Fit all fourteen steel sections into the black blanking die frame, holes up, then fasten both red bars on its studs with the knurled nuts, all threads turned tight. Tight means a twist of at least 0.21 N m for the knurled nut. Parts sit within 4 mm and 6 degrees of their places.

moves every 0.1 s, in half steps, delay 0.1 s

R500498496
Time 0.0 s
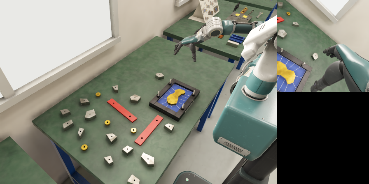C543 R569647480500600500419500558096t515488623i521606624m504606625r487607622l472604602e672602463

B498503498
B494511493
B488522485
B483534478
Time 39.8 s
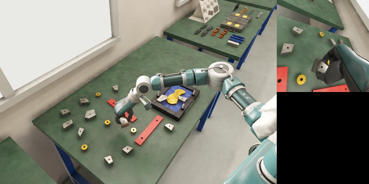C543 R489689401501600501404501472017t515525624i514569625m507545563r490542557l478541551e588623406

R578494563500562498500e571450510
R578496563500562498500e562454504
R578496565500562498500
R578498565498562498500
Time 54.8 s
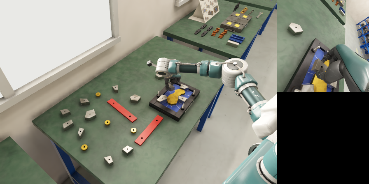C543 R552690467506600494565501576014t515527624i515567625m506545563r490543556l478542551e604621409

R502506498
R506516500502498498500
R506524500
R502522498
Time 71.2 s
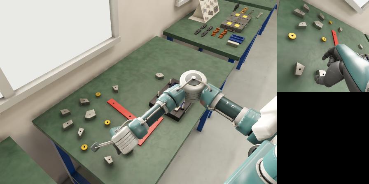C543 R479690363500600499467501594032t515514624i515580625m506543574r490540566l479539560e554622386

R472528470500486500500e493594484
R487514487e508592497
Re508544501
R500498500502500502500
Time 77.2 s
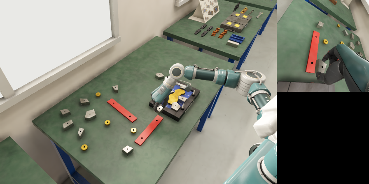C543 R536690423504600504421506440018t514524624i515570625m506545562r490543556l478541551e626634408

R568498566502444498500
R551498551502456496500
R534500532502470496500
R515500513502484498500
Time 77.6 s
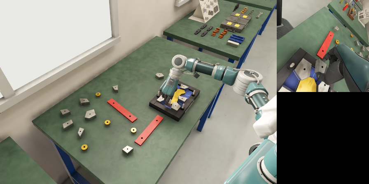C543 R548690436503600506446507416018t514524624i515569625m506545562r490543556l478541551e622634408

R506498502
hold
hold
hold
hold
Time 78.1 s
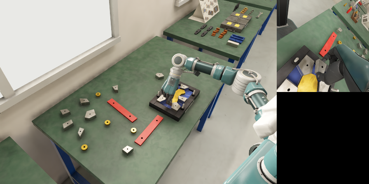C543 R550690438503600507450508414018t514524624i515570625m506545562r490543556l478541551e621634409

hold
R498498496
Rt503520495
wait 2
R500502498500504500500
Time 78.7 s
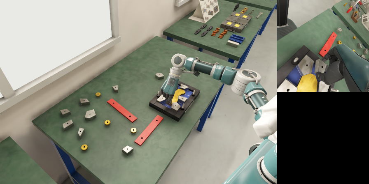C543 R549690438503600507450508414018t515524624i515569625m506545562r490543556l478541551e621634409

R502508498500508500500
R502514498
R502516498
R502514498
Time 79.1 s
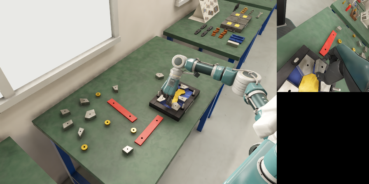C543 R550692438504600507447508415018t515524624i515569625m506545562r490543556l478541551e621635408

R504512498
R502510496
R502508496
R498502494
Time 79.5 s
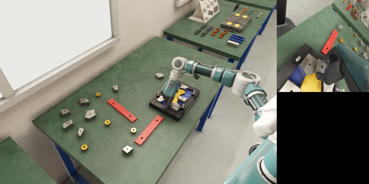C543 R550695438504600507447508415018t515524624i515569625m506545562r490543556l478541551e622636408

R497500492
R497500492
R500504496
hold
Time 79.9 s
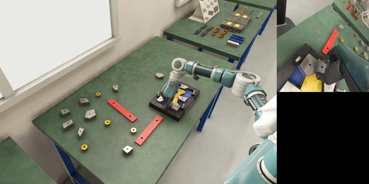C543 R550696437504600507447508415019t514523624i515569625m506545562r490543556l478541551e622637408

R500504498t501515497i502486497
Rt501505499i501495499
Rt500499500i500501500
Rt500499500i500501500
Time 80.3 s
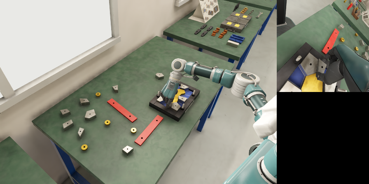C543 R550697438504600507447508415019t514523624i515570625m506545562r490543556l478541551e621637408

Rt500499500i500501500
Rt500497500i500503500m500499502r500499501l500499501
Rt500495500i500505500m500499506r500499502l501498503
Rr500498506l501498505
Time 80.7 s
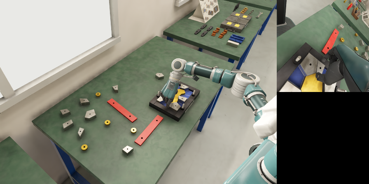C543 R550697437503600507447508415022t514521624i515572625m506545563r490542556l478541551e621637408

Rm500500506r500499504
Rt501500500m500500506
Rt501500500r500500502l500500502
Rm500500503
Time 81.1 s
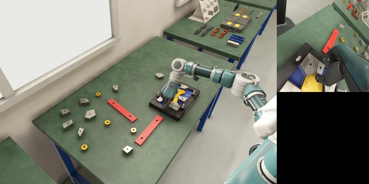C543 R550697438504600507447508415028t514517624i515576625m506544571r490541561l479539556e621637408

Rr500500502l500500502
Rr500500502l500500502
Rr500500502
Rr500500502
R500488496
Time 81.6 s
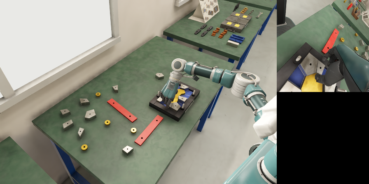C543 R550697438504600507447508415027t515517624i515576625m506544574r490541565l478539559e621637408

R500476496t500499500i500502500
R493460490500496500500
R485454479500490500500e492478503
R467460460500480500500e474480506
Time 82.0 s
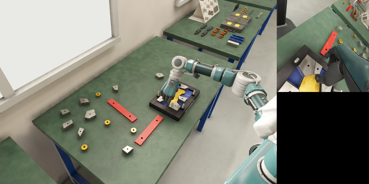C543 R549692437503600507449507414029t515517624i515577625m506544574r490541565l478539559e621636408

R452476443500470500500
R439490428498462500500
R433496420496458500500
R431498416496456500500e430504496
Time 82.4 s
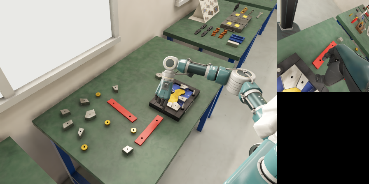C543 R539687425502600507469507405029t515516624i515578625m506544574r490541565l478539559e615633409

R431500418498454502500e422502495
R433498418498454502500e419500491
R433500418496456500500
R431498418496456500500
